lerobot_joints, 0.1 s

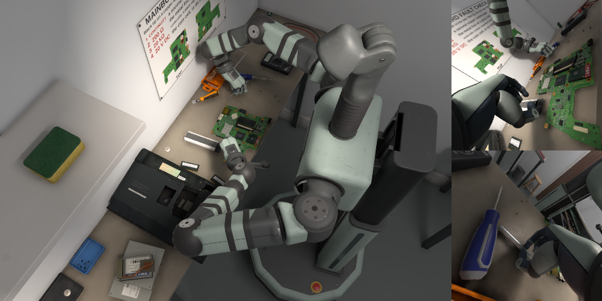R joints 98 27 25 58 66 -67 136, 426 -355 755, -1 0 -100, -90 43 1, 1, tips 15 29 90, 16 47 91, 5 37 55, -9 35 49. L joints 85 28 52 130 -19 49 -101, 370 -62 818, 25 -33 -91, -56 72 -42, 6, tips 15 -26 90, 15 -53 91, 5 -36 63, -8 -34 56. Torso joints 673. Base. Camera 153 550 1971, 17 -45 -87, -95 -30 -4
{"right_j1.pos": 98.2, "right_j2.pos": 26.9, "right_j3.pos": 24.7, "right_j4.pos": 58.5, "right_j5.pos": 65.9, "right_j6.pos": -67.3, "right_j7.pos": 135.5, "right_grip.pos": 1, "right_thumb_x.pos": 14.7, "right_thumb_y.pos": 28.6, "right_thumb_z.pos": 90.1, "right_index_x.pos": 15.8, "right_index_y.pos": 46.6, "right_index_z.pos": 91.3, "right_middle_x.pos": 5.4, "right_middle_y.pos": 36.8, "right_middle_z.pos": 55.2, "right_ring_x.pos": -8.5, "right_ring_y.pos": 35.2, "right_ring_z.pos": 49.3, "left_j1.pos": 84.9, "left_j2.pos": 28.2, "left_j3.pos": 52.3, "left_j4.pos": 130.2, "left_j5.pos": -18.5, "left_j6.pos": 49.4, "left_j7.pos": -101.3, "left_grip.pos": 7, "left_thumb_x.pos": 14.7, "left_thumb_y.pos": -26.4, "left_thumb_z.pos": 90.4, "left_index_x.pos": 14.8, "left_index_y.pos": -52.7, "left_index_z.pos": 91.4, "left_middle_x.pos": 5.2, "left_middle_y.pos": -36.5, "left_middle_z.pos": 62.8, "left_ring_x.pos": -8.1, "left_ring_y.pos": -34.0, "left_ring_z.pos": 55.9, "t1.pos": 672.7, "forward.pos": 0.0, "left.pos": 0.0, "turn_left.pos": 0.0}

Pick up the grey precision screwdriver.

{"right_j1.pos": 103.4, "right_j2.pos": 27.9, "right_j3.pos": 23.8, "right_j4.pos": 62.4, "right_j5.pos": 68.4, "right_j6.pos": -67.7, "right_j7.pos": 133.8, "right_grip.pos": 0, "right_thumb_x.pos": 15.3, "right_thumb_y.pos": 31.5, "right_thumb_z.pos": 88.9, "right_index_x.pos": 16.6, "right_index_y.pos": 43.4, "right_index_z.pos": 89.9, "right_middle_x.pos": 5.4, "right_middle_y.pos": 36.8, "right_middle_z.pos": 55.9, "right_ring_x.pos": -8.5, "right_ring_y.pos": 35.2, "right_ring_z.pos": 49.2, "left_j1.pos": 84.9, "left_j2.pos": 28.3, "left_j3.pos": 52.3, "left_j4.pos": 130.2, "left_j5.pos": -18.6, "left_j6.pos": 49.4, "left_j7.pos": -101.4, "left_grip.pos": 7, "left_thumb_x.pos": 14.6, "left_thumb_y.pos": -26.3, "left_thumb_z.pos": 90.8, "left_index_x.pos": 14.6, "left_index_y.pos": -52.8, "left_index_z.pos": 91.3, "left_middle_x.pos": 5.2, "left_middle_y.pos": -37.3, "left_middle_z.pos": 62.5, "left_ring_x.pos": -8.1, "left_ring_y.pos": -33.7, "left_ring_z.pos": 56.3, "t1.pos": 672.7, "forward.pos": 0.0, "left.pos": 0.1, "turn_left.pos": 0.0}
